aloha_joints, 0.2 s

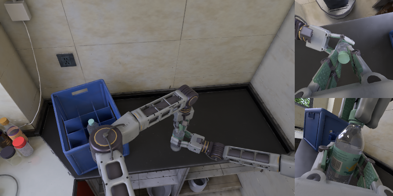R joints 47 38 -87 86 -132 -26 -172, 608 24 130, 52 85 1, 85 -52 -1, 56. L joints 87 21 -94 81 88 -84 -112, 604 15 225, -1 -1 -100, -12 99 -1, 27. Torso joints 444. Camera 55 265 1088, 66 -9 -75, -12 -99 1
[1.516, 0.359, -1.637, 1.422, 1.539, -1.473, -1.957, 0.24, 0.819, 0.659, -1.525, 1.495, -2.312, -0.457, -3.006, 0.50, 0.444]

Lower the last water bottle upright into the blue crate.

[1.540, 0.356, -1.659, 1.419, 1.564, -1.465, -2.091, 0.01, 0.838, 0.666, -1.539, 1.501, -2.324, -0.460, -2.987, 0.46, 0.439]
